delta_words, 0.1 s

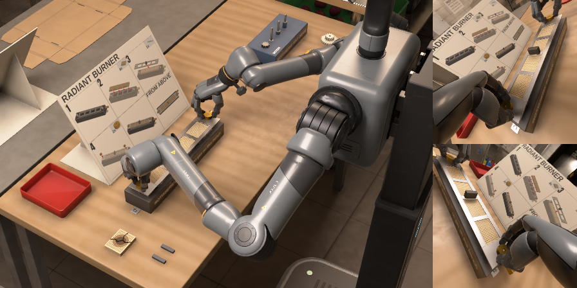R -25 1373 1592, -1 100 1, -100 -1 5, 18, tips 16 28 124, 25 62 125, 6 61 124, -13 42 57. L -205 1373 1302, 0 100 0, 40 0 -91, 17, tips 17 -28 123, 25 -62 125, 6 -61 124, -13 -42 56. Camera 2277, 0 69 73, 100 0 0

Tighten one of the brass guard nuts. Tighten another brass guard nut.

R left 1 cw 25 close 15t503520494i499489497m500492497r500500500 L down 1 cw 25 close 15t502481494i499511497m500507497r500500500
